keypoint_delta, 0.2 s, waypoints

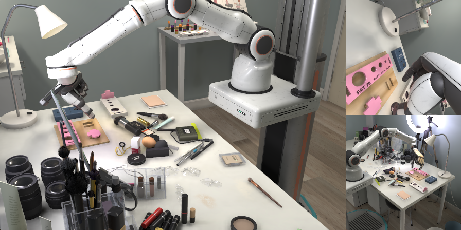R -330 584 1244, 41 85 34, -64 0 77, 43, tips 21 22 177, 21 111 178, 9 62 105, -14 57 93, -31 55 85. Base. Camera 1423, 0 44 90, 100 0 0

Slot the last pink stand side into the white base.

R503525471522485493528485509t500500500i500501500m500500500r500500500l501501499 B500500500
